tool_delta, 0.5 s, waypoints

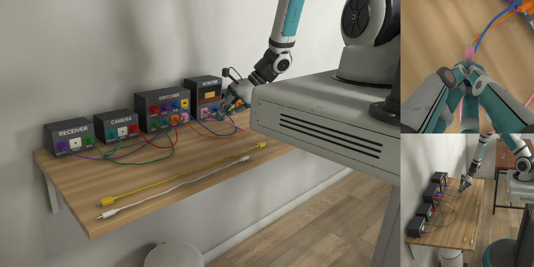R 75 329 966, -66 75 2, 52 43 74, 2, tips 0 -8 150, 6 -3 151, 11 5 152, 2 8 150, -3 0 149. Base. Camera 1336, 0 38 93, 100 -1 0

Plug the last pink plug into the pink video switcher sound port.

R544529527471516562577t500545458i444519433m458452430r529450434l553515436 B500500500
